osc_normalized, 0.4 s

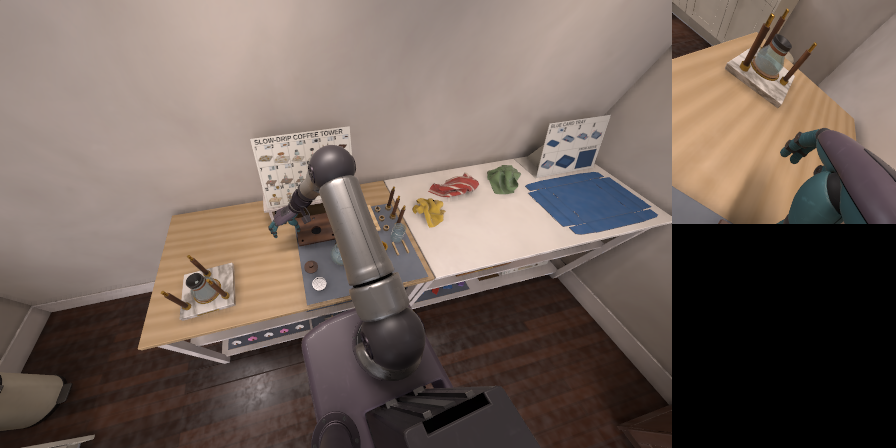R 600 153 129, 1 1 -100, 7 100 1, 82, tips 15 -2 125, 24 95 125, 6 96 125, -10 41 66, -21 39 59. Base. Camera 14 130 918, 57 -19 -80, -32 -95 0

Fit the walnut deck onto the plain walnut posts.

[0.180, -0.337, -0.278, -0.009, 0.009, -0.009, -0.71, 0.000, 0.000, 0.000, 0.000, 0.000, 0.000, 0.000, 0.000, 0.000, 0.000, 0.000, 0.000, 0.000, 0.000, 0.000, 0.000, 0.000, 0.000]
